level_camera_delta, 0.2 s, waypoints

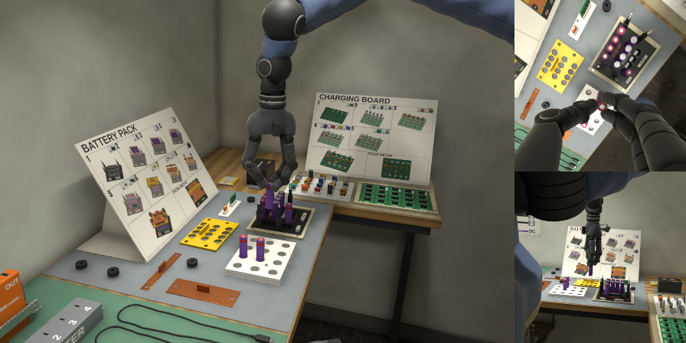R 33 358 887, -1 100 -1, 98 2 20, 4, tips 0 -15 176, 15 11 178, -15 12 178. Base. Camera 1320, 0 35 94, 100 -1 0

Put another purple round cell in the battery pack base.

R530489540501500499496t500509496i500493497m500492497 B500500500
